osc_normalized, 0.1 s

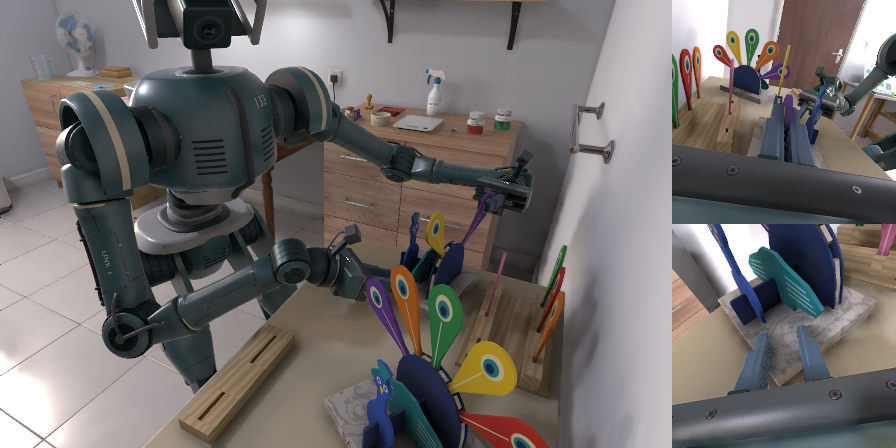R 417 119 34, 39 83 -40, 90 -43 0, 28. L 479 345 139, 8 -99 8, -100 -8 0, 3. Base. Camera 797 -423 506, -61 63 -47, 71 70 1

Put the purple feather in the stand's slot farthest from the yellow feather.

[0.000, 0.000, 0.000, 0.000, 0.000, 0.000, 0.49, 0.001, -0.027, -0.015, 0.000, 0.000, 0.000, 1.00, 0.000, 0.000, 0.000]
